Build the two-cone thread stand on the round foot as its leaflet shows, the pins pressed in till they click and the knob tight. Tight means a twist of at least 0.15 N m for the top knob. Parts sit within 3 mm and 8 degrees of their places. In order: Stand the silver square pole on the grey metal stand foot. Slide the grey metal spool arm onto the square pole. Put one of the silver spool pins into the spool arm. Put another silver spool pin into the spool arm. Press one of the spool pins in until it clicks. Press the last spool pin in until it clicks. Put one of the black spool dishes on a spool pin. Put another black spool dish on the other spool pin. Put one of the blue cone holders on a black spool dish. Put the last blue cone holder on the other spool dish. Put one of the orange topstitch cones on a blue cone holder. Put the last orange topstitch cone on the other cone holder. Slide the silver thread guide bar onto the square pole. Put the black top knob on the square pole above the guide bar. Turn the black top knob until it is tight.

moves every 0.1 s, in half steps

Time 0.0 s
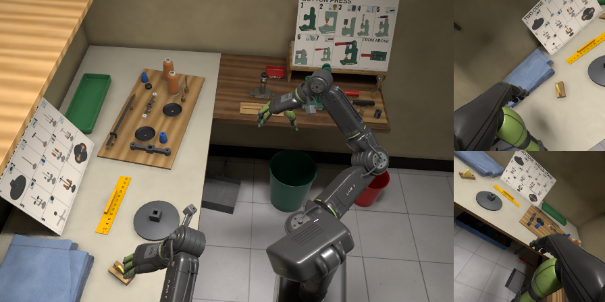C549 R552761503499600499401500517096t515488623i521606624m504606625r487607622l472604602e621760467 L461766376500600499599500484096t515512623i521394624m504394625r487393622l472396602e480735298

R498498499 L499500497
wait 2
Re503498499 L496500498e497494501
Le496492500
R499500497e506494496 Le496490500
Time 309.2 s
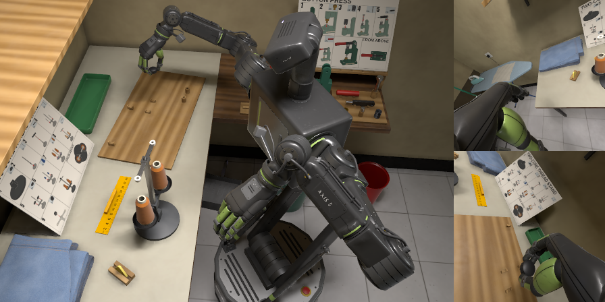C549 R438767583500600501417500445022t515528624i524564625m506566625r490543556l478541551e524752600 L517718386500600500589499546096t515512623i521394624m504394625r487393622l472396602e590705352

R526422424498466499500e472478505
R527420422498464499500e465476504
R525422421498464499500e459474503
R524426419498464499500
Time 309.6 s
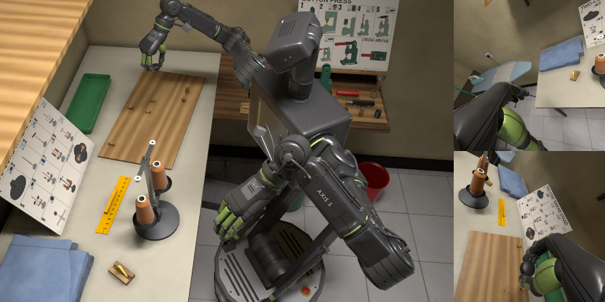C549 R444751567499600501434500425022t515528624i524564625m506566625r490543556l478541551e517747601 L517718386500600500589499546096t515512623i521394624m504394625r487393622l472396602e590705352

R523430416498464499500
R523434411499464497500
R520438408499464497500
R516446406498462499500
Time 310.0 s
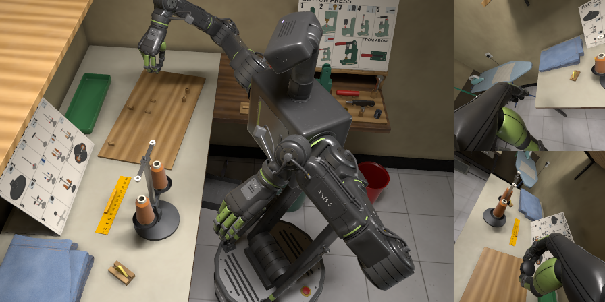C549 R449739551500600501454501411022t515528624i524564625m506566625r490543556l478541551e506737601 L517718386500600500589499546096t515512623i521394624m504394625r487393622l472396602e590705352

R513452403500462500500
R511458402500464500500
R508464400498464499500
R507470398498462499500
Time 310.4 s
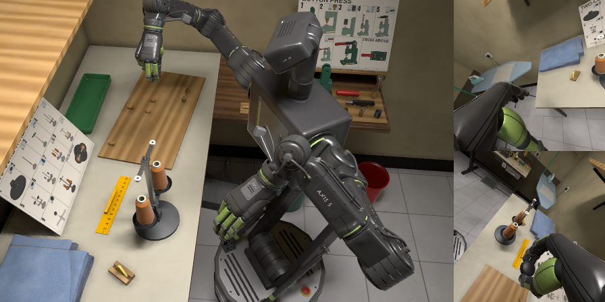C549 R451729527500600501485501401022t515528624i524564625m506566625r490543556l478541551e493724597 L517718385500600500589499546096t515512623i521394624m504394625r487393622l472396602e590705352

R505478397497462501500
R502482393497462501500e441436456
R500488393500462500500e441432447
R499490392500464500500
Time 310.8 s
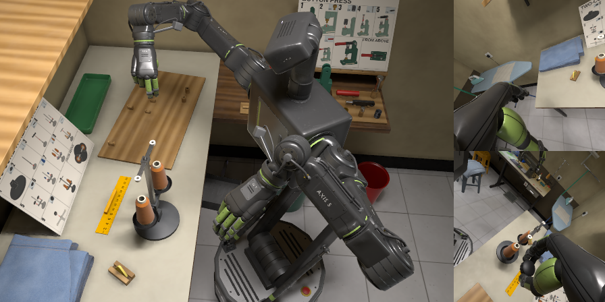C549 R452725503500600501514501401022t515528624i524564625m506566625r490543556l478541551e480710587 L517718385500600500589499546096t515512623i521394624m504394625r487393622l472396602e590705352

R497496391498464499500
R495498390497462501500
R495500390499462502500
R497500391500464500500e447462399
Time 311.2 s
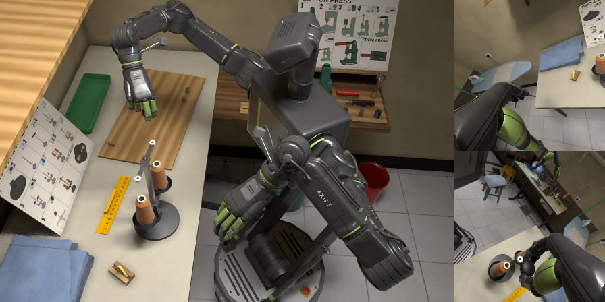C549 R451725479500600501541501409022t515528624i524564625m506566625r490543556l478541551e466700568 L517718385500600500589499546096t515512623i521394624m504394625r487393622l472396602e590705352

R496498393498464499500e454470393
R497500395497464501500e459480387
R496518406499468502500e466496397
R497534424499474502500t500511497e473508413
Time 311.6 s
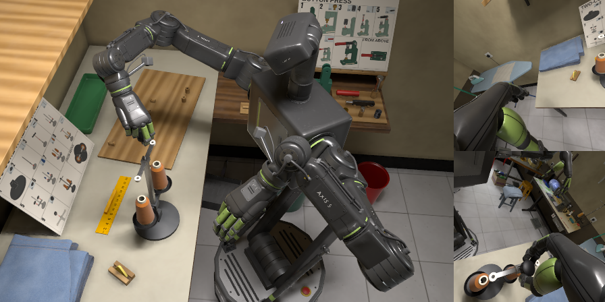C549 R450728457500600500563500422022t515528624i524564625m506566625r490543556l478541551e457695544 L517718385500600501589499546096t515512623i521394624m504394625r487393622l472396602e590705352

R500540456500484500500
R501538487
R501522503497500501500
R501506507497500501500
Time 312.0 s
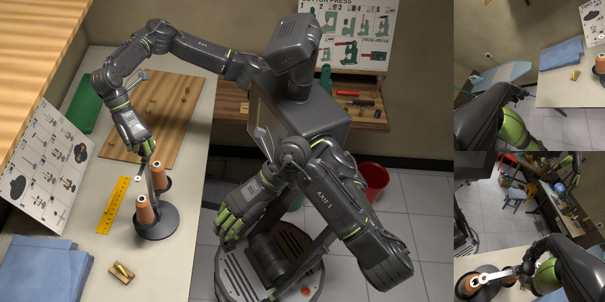C549 R449735453500600500566500425022t515528624i524564625m506566625r490543556l478541551e455698538 L517718385500600501589499546096t515512623i521394624m504394625r487393622l472396602e590705352

hold
hold
hold
hold
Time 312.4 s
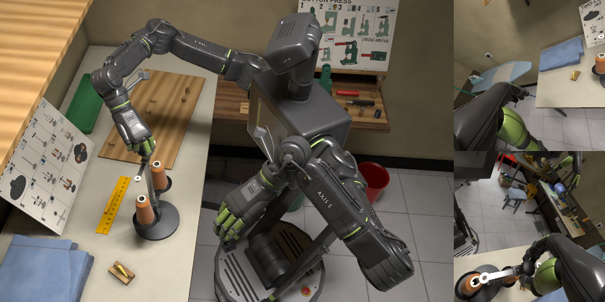C549 R449735453500600500566500425022t515528624i524564625m506566625r490543556l478541551e455698538 L517718385500600501589499546096t515512623i521394624m504394625r487393622l472396602e590705352

hold
R502500505
hold
hold
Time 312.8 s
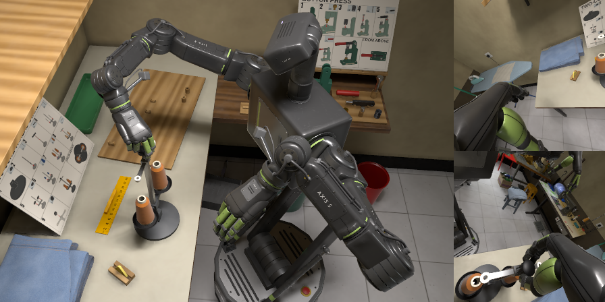C549 R449735453500600500566500425022t515528624i524564625m506566625r490543556l478541551e455699538 L517718385500600501589499546096t515512623i521394624m504394625r487393622l472396602e590705352

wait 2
R503500503
R503502503497500501500
R503502503497500503500
R505502502497500503500
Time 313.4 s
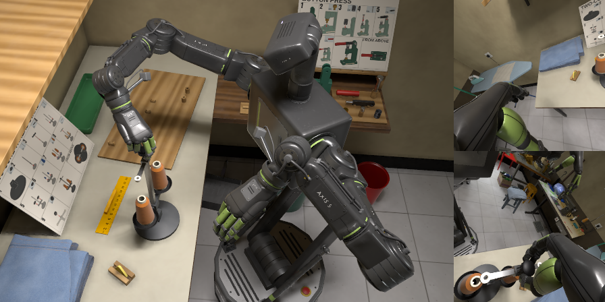C549 R450736453499600498566500425022t515528624i524564625m506566625r490543556l478541551e455699539 L517718385500600501589499546096t515512623i521394624m504394625r487393622l472396602e590705352

R505504502497500503500
R503504503497500501500
R503504503497500501500
R504506502497500501500
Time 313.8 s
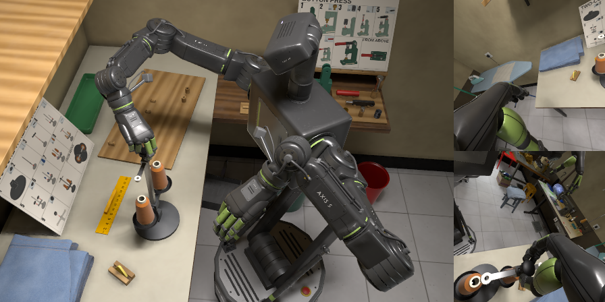C549 R450737454498600496566499425022t515528624i524564625m506566625r490543556l478541551e455700541 L517718385500600501589499546096t515512623i521394624m504394625r487393622l472396602e590705352

R503508503
R501508503
R501508503
R501508503
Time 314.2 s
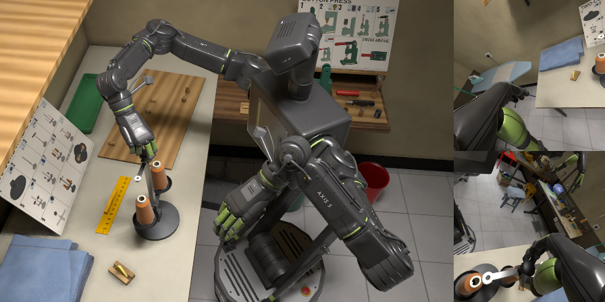C549 R450739454498600496566499425022t515528624i524564625m506566625r490543556l478541551e455701541 L517718385500600501589499546096t515512623i521394624m504394625r487393622l472396602e590705352

R501508503
R502506501
R504504502
R501498503
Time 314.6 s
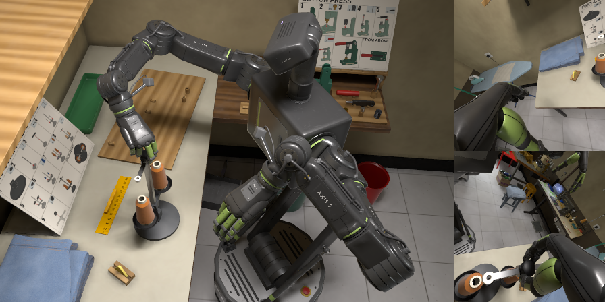C549 R450740453498600496566498425022t515528624i524564625m506566625r490543556l478541551e454702542 L517718385500600501589499546096t515512623i521394624m504394625r487393622l472396602e590705352

hold
R501498503
hold
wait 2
R501498503499542502500t501513497i500495499m499493497
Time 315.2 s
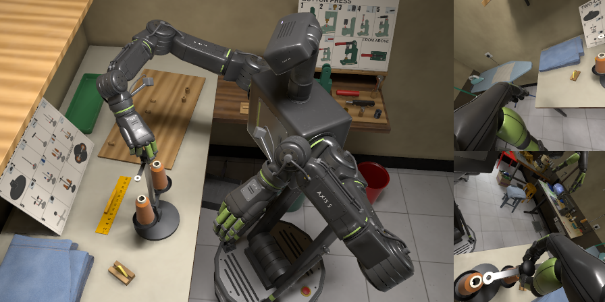C549 R450740454498600496566499425022t515528624i524564625m506566625r490543556l478541551e454702542 L517718385500600501589499546096t515512623i521394624m504394625r487393622l472396602e590705352

R501498503499586502500t501514497e526470558
R503496503497596501500i499494499
R503496503497590501500e535444534
R502496501497586501500m500492497e539430516
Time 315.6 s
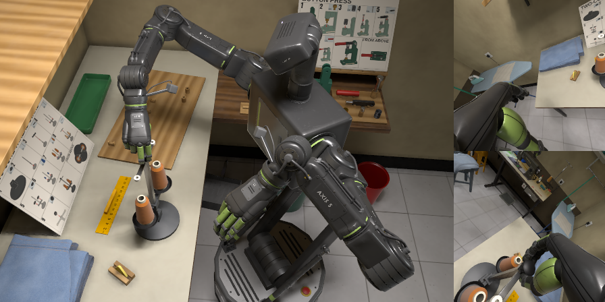C549 R450741454495600499507499400022t514528624i524564626m506566625r490543556l478541551e461693552 L517718385500600501589499546096t515512623i521394624m504394625r487393622l472396602e590705352

R503496499498582499500
R503496499498580499500e538426480
R503496499497580501500
R502496501497582501500
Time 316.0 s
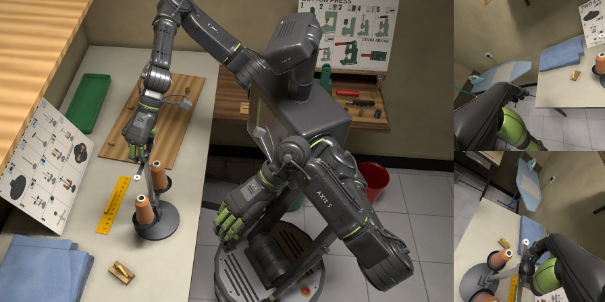C549 R450741454495600501448499414022t514528624i524564626m506566625r490543556l478541551e469677549 L517718385500600501589499546096t515512623i521394624m504394625r487393622l472396602e590705352

R502496501498588499500e517454438
R502494501498596499500m500493497e512464420
R502496501499578502500t501506499i500497499m500496499
R502496501499540502500t500499500i500501500m500501500
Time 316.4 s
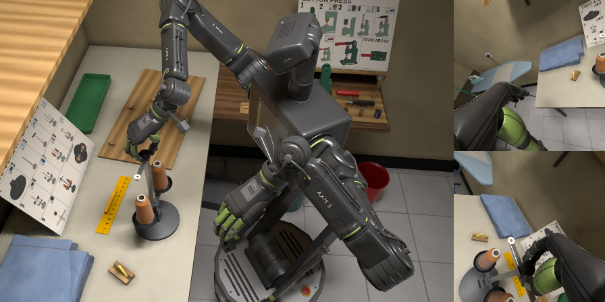C549 R450741454497600504408498462022t514528624i524564626m506567625r490543556l478541551e473669535 L517718385500600501589499546096t515512623i521394624m504394625r487393622l472396602e590705352

R501494503496510498500t500498500i500503500m500502500
R499492506494492495500t500496500i500504500m500504500
R499494506494464493500t501494500i500508500m500506500r500499502l500499501
R502498505498428495500t501496500i500506500m500504500r500499504l500499503
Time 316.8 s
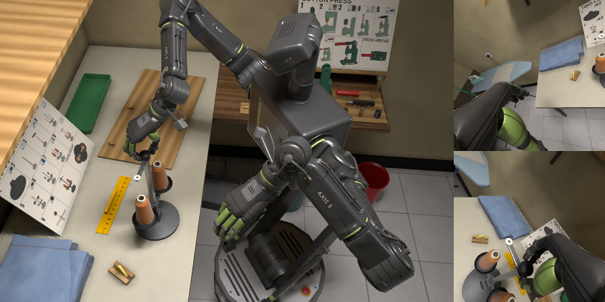C549 R450740453499600501408499461030t514524625i524568626m506570625r490543556l478541551e471671539 L517718385500600501589499546096t515512623i521394624m504394625r487393622l472396602e590705352

R500500504501408498500m500501500r500497505l501497504
R499500502500408500500r500499506l501499505e464578560
R502498501500410500500e454598543
R501498503500412500500r500501503l500500502e451610522
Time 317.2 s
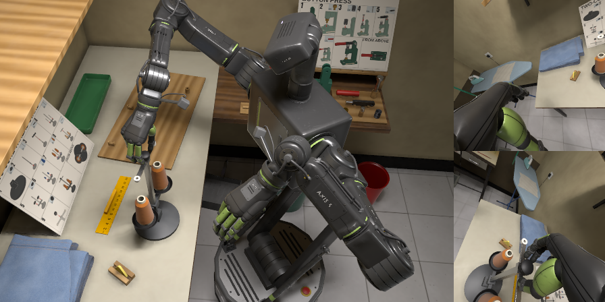C549 R450740453500600501451500413036t515521625i524573626m506572625r490540562l479539556e463688551 L517718385500600501589499546096t515512623i521394624m504394625r487393622l472396602e590705352

R498500504500410500500r500500502l500500502e453612501
R501502503500404500500r500500502e457604474
R501502503500398500500l500500502
R502500501500390500500
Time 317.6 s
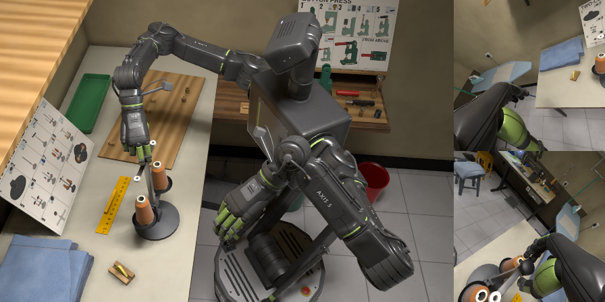C549 R450740454500600500519500402036t515521625i524573626m506572625r490541565l479539559e454709547 L517718385500600501589499546096t515512623i521394624m504394625r487393622l472396602e590705352

R504498500500390500500
R504500500500388500500t500506500i499494500m501495500
R504500500502390501500
R504498500502416501500t500505500i500494500m500495500
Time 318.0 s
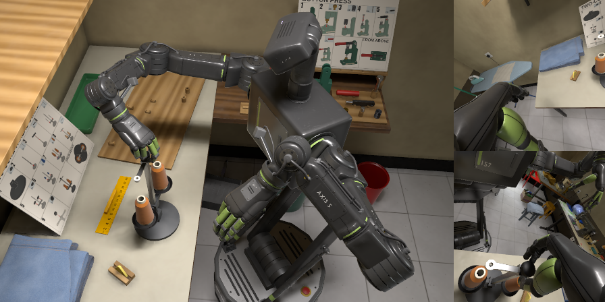C549 R450740454501600499590499457028t515525625i524568626m507569625r490541566l478539560e450714527 L517718385500600501589499546096t515512623i521394624m504394625r487393622l472396602e590705352

Rt500505500i500494500m500495500
R500498504501520503500t499500500i500494500m499500500e501492518
R499498506501570503500i500494500
R499498506499600502500t500505499i500498499m500497499e508492594
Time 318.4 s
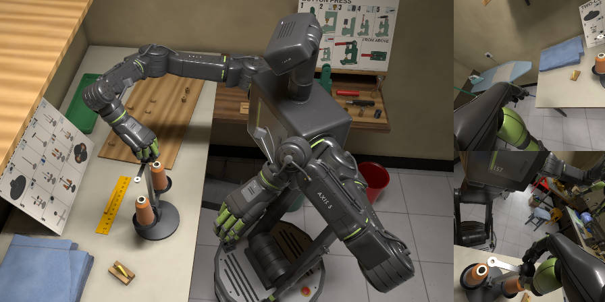C549 R450740453500600501587500450024t514525625i524562626m506568626r490541566l478539560e451713529 L517718385500600501589499546096t515512623i521394624m504394625r487393622l472396602e590705352

R500498504497610501500t502512497i499498498m500494498r500500498l501500498
R501496503497610501500t502515496i499495498m500492498r500500497
R500494500497608501500t501513496m500491497l501500497e524468572
R501494498497604501500t500511497r500500497
